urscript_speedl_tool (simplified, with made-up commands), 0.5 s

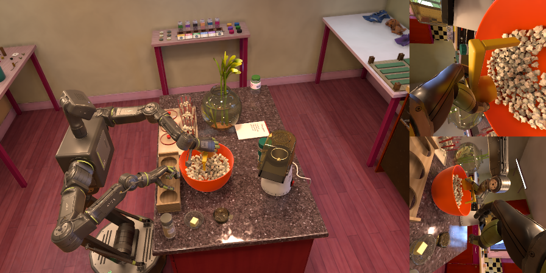R -216 1099 937, 71 70 -5, 32 -25 91, 42, tips 15 19 124, 24 75 125, 6 76 125, -10 40 66, -21 39 59. L -68 1177 1218, -3 76 65, -100 -7 3, 67, tips 17 -6 125, 21 -88 126, 4 -89 125, -13 -90 121, -28 -85 109. Base. Camera 2267, -5 66 75, 100 7 0

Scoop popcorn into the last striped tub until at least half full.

right: speedl(in_tool([0.000, 0.000, 0.000, 0.00, 0.00, 0.00]), a=5)
right: rq_move(143)
right: set_thumb([0.000, 0.000, 0.000])
right: set_index([0.000, 0.000, 0.000])
right: set_middle([0.000, 0.000, 0.000])
right: set_ring([0.000, 0.000, 0.000])
right: set_little([0.000, 0.000, 0.000])
left: speedl(in_tool([0.000, 0.000, 0.000, 0.00, 0.00, 0.00]), a=5)
left: rq_move(115)
left: set_thumb([0.000, 0.000, 0.000])
left: set_index([0.000, 0.000, 0.000])
left: set_middle([0.000, 0.000, 0.000])
left: set_ring([0.000, 0.000, 0.000])
left: set_little([0.000, 0.000, 0.000])
set_base([0.000, 0.000, 0.000])
